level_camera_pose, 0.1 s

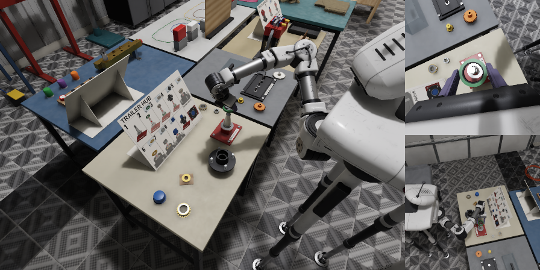R 124 744 798, 35 86 36, 73 -1 -68, 60. Base. Camera 944, 0 77 64, 100 0 0
R531686450535586536573499432060 B500500500

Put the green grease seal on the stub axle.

R532688451535586536572500431048
